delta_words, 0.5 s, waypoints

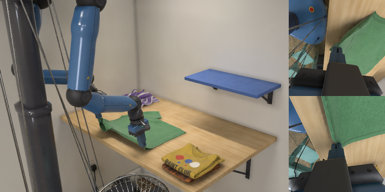R -38 772 1430, 15 99 9, 74 -17 66, 3. L -273 701 1630, 18 98 5, 73 -17 66, 2. Base. Camera 815, -1 34 94, 100 4 0

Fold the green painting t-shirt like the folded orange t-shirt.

R right 9 up 8 away 8 tipnear 1 tipleft 2 close 3 L right 24 up 9 away 19 tipnear 1 ccw 2 tipleft 2 close 2 B500500500
